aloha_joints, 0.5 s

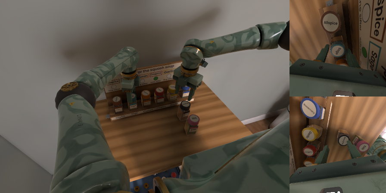R joints 103 23 -110 92 -108 86 -77, 485 -90 146, 0 1 -100, -87 -49 0, 58. L joints 85 17 -87 59 114 -102 139, 585 133 110, -1 0 -100, 90 -44 -1, 53. Torso joints 374. Base. Camera 60 209 609, 70 -19 -69, -28 -96 -2
[1.483, 0.296, -1.527, 1.037, 1.984, -1.787, 2.417, 0.48, 1.799, 0.393, -1.915, 1.609, -1.890, 1.509, -1.351, 0.53, 0.374, 0.000, 0.000, 0.000]

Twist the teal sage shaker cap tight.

[1.490, 0.306, -1.545, 1.051, 1.987, -1.761, 2.618, 0.36, 1.799, 0.393, -1.915, 1.609, -1.890, 1.509, -1.351, 0.53, 0.374, 0.000, 0.000, 0.000]
